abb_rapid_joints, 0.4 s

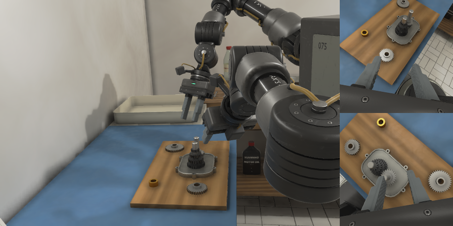R joints -28 123 12 140 -31 -9 -62, 420 -339 169, 38 26 -89, 57 -82 1, 38. L joints 84 23 -74 128 -60 -13 -75, 413 -44 204, 10 -72 -69, -99 -10 -3, 54. Torso joints 692. Camera 641 731 511, -14 -95 -28, -98 17 -8
T_ROB_R: MoveAbsJ [-27.8,123.5,12.3,140.0,-31.2,-8.6,-62.3], vmax, fine, tool0;
T_ROB_R: g_MoveTo 38.1;
T_ROB_L: MoveAbsJ [83.9,23.4,-74.4,128.1,-60.2,-12.5,-75.2], vmax, fine, tool0;
T_ROB_L: g_MoveTo 53.6;
Set_torso [691.5];

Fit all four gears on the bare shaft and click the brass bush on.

T_ROB_R: MoveAbsJ [-15.1,115.0,1.6,127.9,-35.6,1.3,-71.6], vmax, fine, tool0;
T_ROB_R: g_MoveTo 54.1;
T_ROB_L: MoveAbsJ [80.9,10.2,-82.3,110.5,-62.9,-15.4,-80.8], vmax, fine, tool0;
